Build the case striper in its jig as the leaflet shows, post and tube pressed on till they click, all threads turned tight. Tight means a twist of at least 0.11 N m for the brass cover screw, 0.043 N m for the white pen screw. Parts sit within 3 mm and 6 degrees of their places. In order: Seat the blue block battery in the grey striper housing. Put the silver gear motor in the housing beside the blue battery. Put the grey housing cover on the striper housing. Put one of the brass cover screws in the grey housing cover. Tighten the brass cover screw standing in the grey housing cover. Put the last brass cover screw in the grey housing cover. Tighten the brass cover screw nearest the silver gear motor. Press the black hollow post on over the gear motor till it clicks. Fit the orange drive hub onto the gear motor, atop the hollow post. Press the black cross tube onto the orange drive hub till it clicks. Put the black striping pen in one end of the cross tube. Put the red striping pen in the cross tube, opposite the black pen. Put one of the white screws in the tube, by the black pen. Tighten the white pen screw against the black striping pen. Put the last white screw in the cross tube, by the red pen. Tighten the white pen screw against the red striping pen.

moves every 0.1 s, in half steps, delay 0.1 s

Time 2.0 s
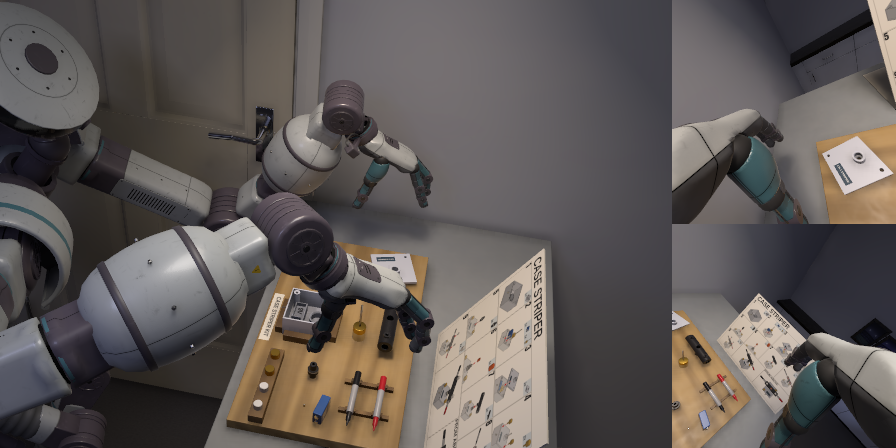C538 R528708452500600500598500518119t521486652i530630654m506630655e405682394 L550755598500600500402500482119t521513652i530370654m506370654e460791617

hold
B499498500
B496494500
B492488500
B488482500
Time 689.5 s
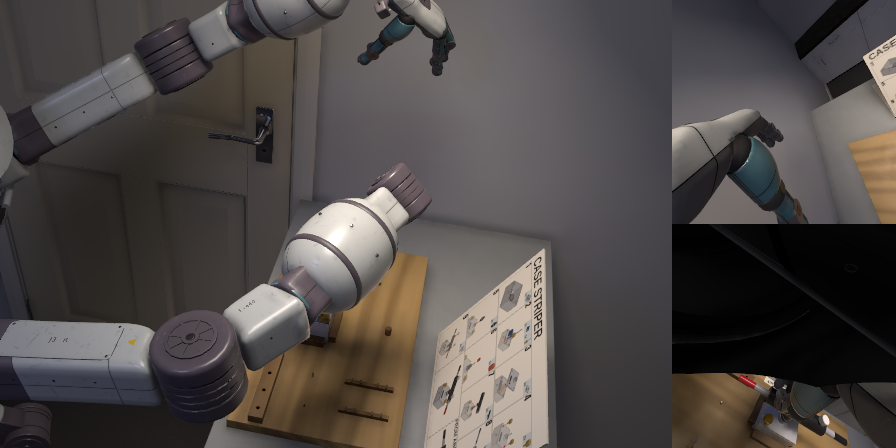C538 R512747516496600502403496523005t521544653i534571655m509569654e472705432 L545668590479593530403485479119t521514652i530370654m506370654e440675591

R501502496502606500500t502513497
R499502496502608500500e455486376
R496502497504608501500i498492497
R498502498504606501500e443470388
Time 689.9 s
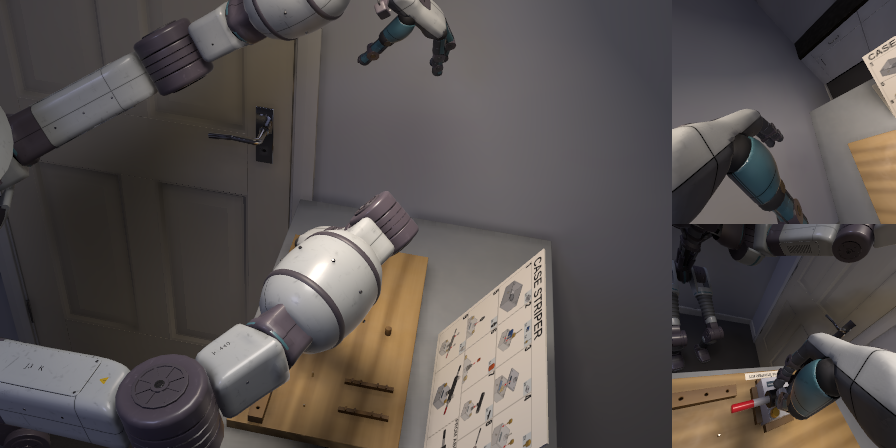C538 R512747515498600502443497582003t520546653i535571655m508567654e466704411 L545668590479593530403485479119t521514652i530370654m506370654e440675591

R498502500504600501500
R496502501504592499500e448450430
R496504501502582498500
R498502502502574498500e457436468
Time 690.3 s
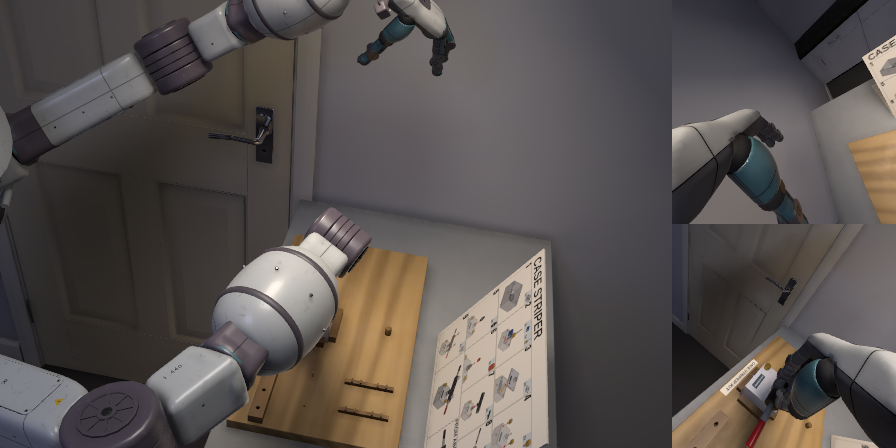C538 R511747515499600504508496600002t520546653i535570655m508567654e456696393 L545668590479593530403485479119t521514652i530370654m506370654e440675591

R498502502502570498500t504511496m500498499
R498502502502566498500e464420499
R498502502500564498500e472426511
R498502502500564500500e486456512
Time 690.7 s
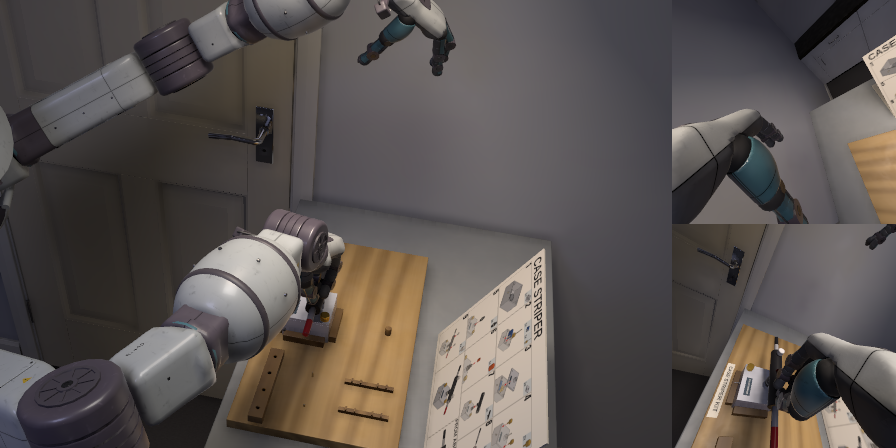C538 R511747515500600505554496584003t520545653i535570655m508567654e448682389 L545668590479593530403485479119t521514652i530370654m506370654e440675591

R500502502498564500500e504492511
R499502504498570500500e521520516
R499502504498578498500e536538527
R499502504498586498500
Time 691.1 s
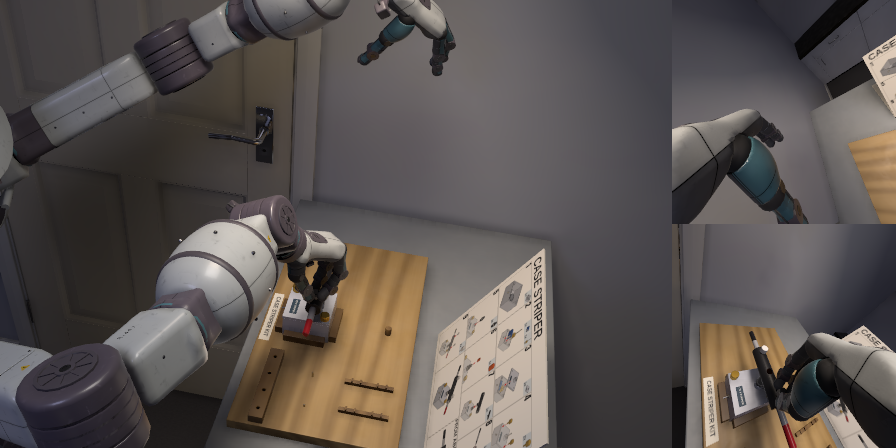C538 R511747515501600504586497550003t520545653i535570655m508567654e448678392 L545668590479593530403485479119t521514652i530370654m506370654e440675591

R501502504498596500500
R501502506498604500500t506512497
R503500505496608499500e533456620
R504500503496608499500e530460627
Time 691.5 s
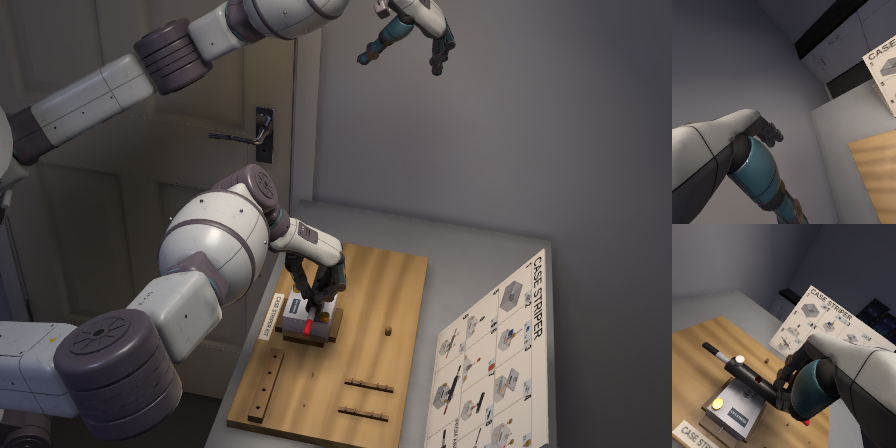C538 R510748516502600503599499485002t518546653i534569654m508569654e455677405 L545668590479593530403485479119t521514652i530370654m506370654e440675591

R506500503496608501500e527470629
R504498501496602501500t505511497i498496498m500494497
R502498500496582501500
R500498500496556501500e511498563
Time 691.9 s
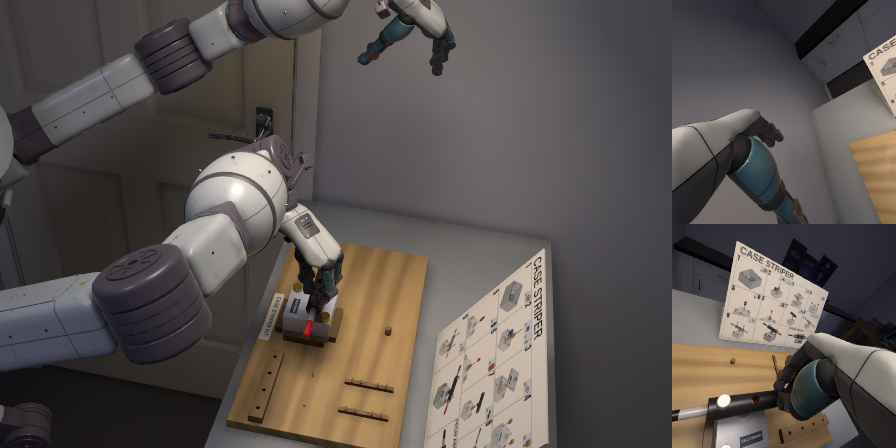C538 R511748516501600500564500423002t516546653i534566653m509572655e460672428 L545668590479593530403485479119t521514652i530370654m506370654e440675591

R500498500496528499500i499500500
hold
hold
R501498496500502500500t509510497
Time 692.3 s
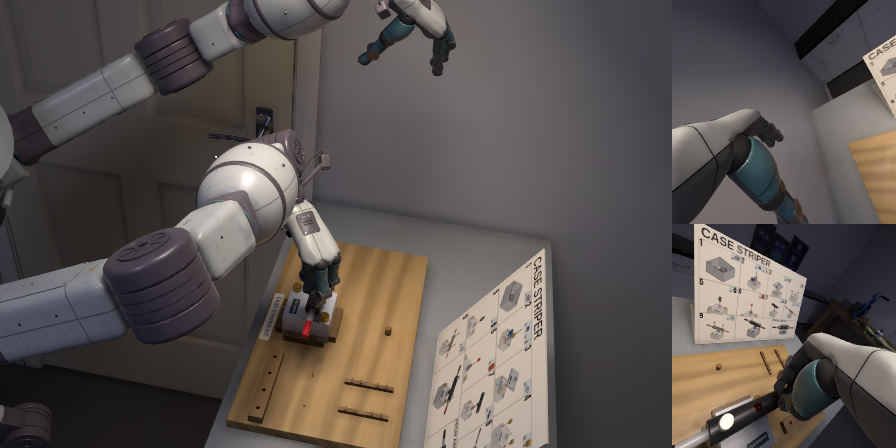C538 R511748517501600498550498413002t515547652i533565653m509574656e462672436 L545668590479593530403485479119t521514652i530370654m506370654e440675591

hold
R500498498t505506499m500494498
R500498502500500500500t500501500m500499500
R500498502500498500500t498500500i500501500m500501500
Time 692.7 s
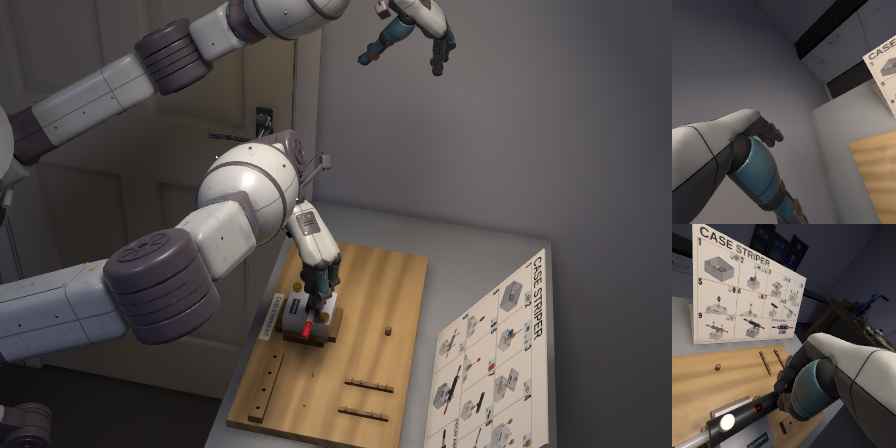C538 R511748516501600498549498413003t517546653i533565653m509574656e462672435 L545668590479593530403485479119t521514652i530370654m506370654e440675591

R500500502t498500500
Rt499499499i500502500
Rm500500499
R498494500t499496499i500505500m500504499
R498478500t502492501i501513501m500507499
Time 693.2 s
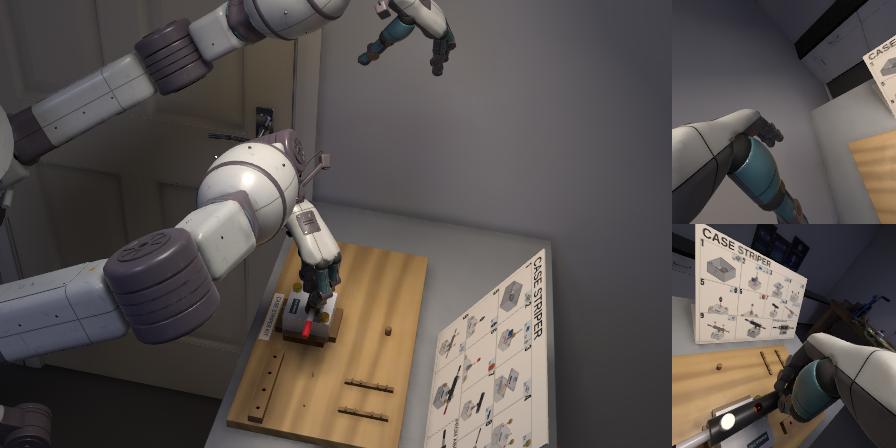C538 R511748517501600498550498414006t515544652i533566653m509576656e462672436 L545668590479593530403485479119t521514652i530370654m506370654e440675591

R496464497500498500500t504490501i501519501m500510499
R495458495502492500500t505491501i500516501m500506499
R488460490502484500500t504494501i500506501m500502500
R483466483500476500500m500499500
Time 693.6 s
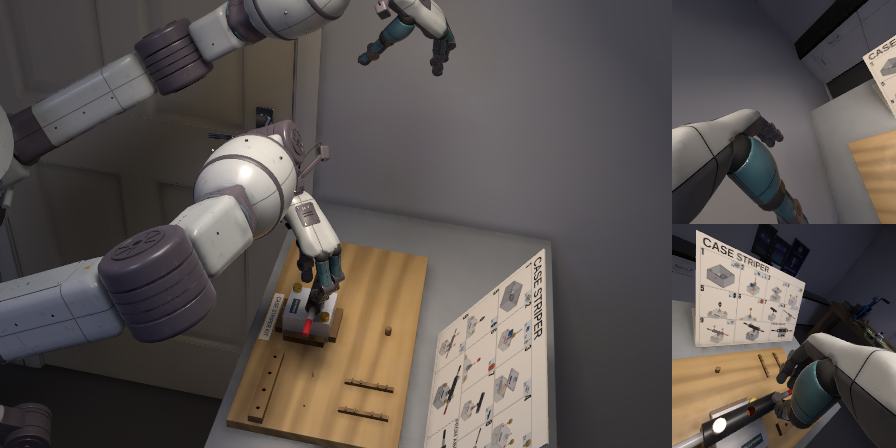C538 R510742516501600499552499415030t518534653i534584654m509585654e460670434 L545668590479593530403485479119t521514652i530370654m506370654e440675591

R476474477500466500500e477482445
R470478472500458502500t501500500i500499500e474486430
R467480470502454502500e472494420
R465484469502454502500e473504416
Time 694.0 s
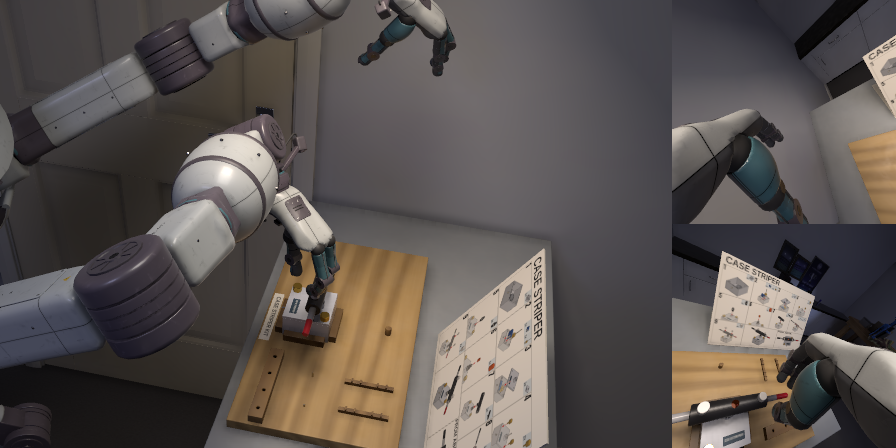C538 R506736512501600499570499429033t521531654i534585655m509585654e456666423 L545668590479593530403485479119t521514652i530370654m506370654e440675591

R465484469502454502500e483532412
R465486469502452502500e488550408
R467486468502452502500e490564409
R467484468502454500500e481554413
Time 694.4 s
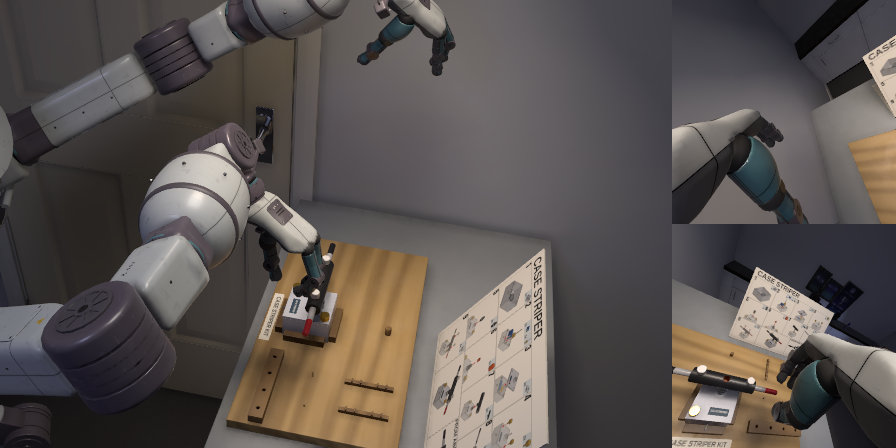C538 R498732506500600500590500456032t521532654i533584655m509585654e452671405 L545668590479593530403485479119t521514652i530370654m506370654e440675591

R467484468502454502500e476550418
R465484469502452502500e476558420
R470486474502460502500e480554433
R484494485502478500500
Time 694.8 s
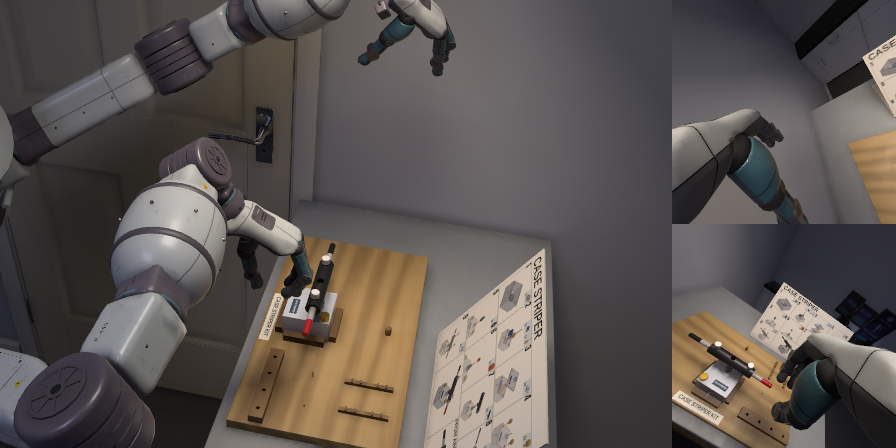C538 R491729499500600501599500488032t521532654i533584655m509585654e448683388 L545668590479593530403485479119t521514652i530370654m506370654e440675591

hold
hold
R502500502500500502500
R500500500
